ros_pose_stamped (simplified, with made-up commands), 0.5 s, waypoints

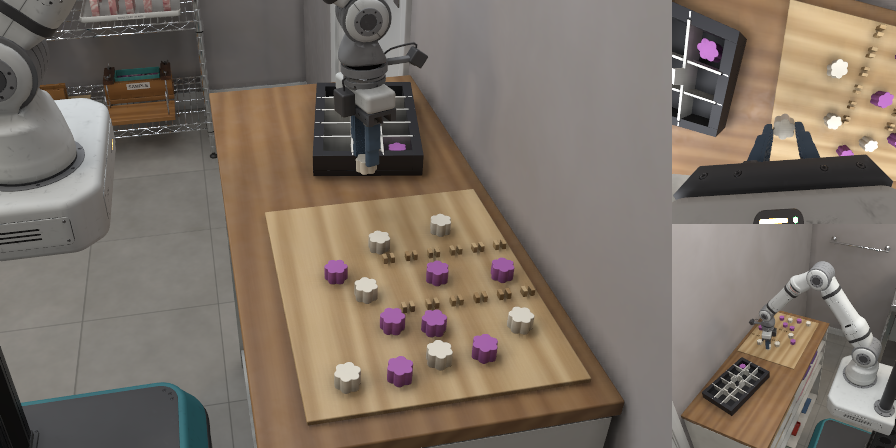R 572 -42 112, 2 -4 -100, 25 -97 4, 31. Base. Camera 325 -1080 723, 15 80 -57, 98 -19 -1
pose: {position: {x: 0.5724, y: -0.0424, z: 0.1117}, orientation: {x: 0.991, y: 0.128, z: 0.009, w: 0.020}}
gripper: {position: 0.0312}
base: {forward: 0.0000, left: 0.0000, turn_left: 0.000}

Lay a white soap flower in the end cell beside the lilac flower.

pose: {position: {x: 0.6113, y: 0.1024, z: 0.0983}, orientation: {x: 0.956, y: 0.286, z: 0.017, w: 0.060}}
gripper: {position: 0.0269}
base: {forward: 0.0001, left: 0.0000, turn_left: 0.000}
